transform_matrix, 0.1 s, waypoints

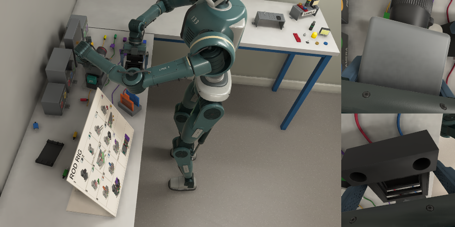R 377 -53 61, 0 38 -93, -100 -1 0, 110. L 562 25 102, -8 -45 -89, -99 17 0, 82. Base. Camera 244 1196 1226, -5 -63 -77, -99 -5 10
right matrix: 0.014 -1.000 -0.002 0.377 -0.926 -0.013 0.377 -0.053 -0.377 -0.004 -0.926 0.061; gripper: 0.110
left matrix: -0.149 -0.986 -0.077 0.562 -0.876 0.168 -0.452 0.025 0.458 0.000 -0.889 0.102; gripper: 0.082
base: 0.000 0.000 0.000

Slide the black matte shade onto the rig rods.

right matrix: 0.021 -1.000 -0.002 0.378 -0.927 -0.020 0.374 -0.053 -0.374 -0.006 -0.927 0.061; gripper: 0.077
left matrix: -0.151 -0.985 -0.083 0.562 -0.875 0.172 -0.451 0.025 0.459 0.004 -0.888 0.096; gripper: 0.069
